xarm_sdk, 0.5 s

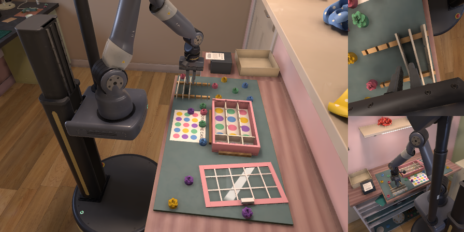R 366 225 66, 0 0 -100, -100 1 0, 16. Base. Camera 391 -794 734, -8 75 -66, 99 10 0
arm.set_servo_cartesian([366.2, 225.4, 66.3, 179.8, 0.3, -90.4])
arm.set_gripper_position(123)
base.move(0.0, 0.0, 0.0)

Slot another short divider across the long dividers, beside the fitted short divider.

arm.set_servo_cartesian([365.3, 225.0, 38.3, 179.8, 0.3, -90.4])
base.move(0.0, -0.2, 0.0)
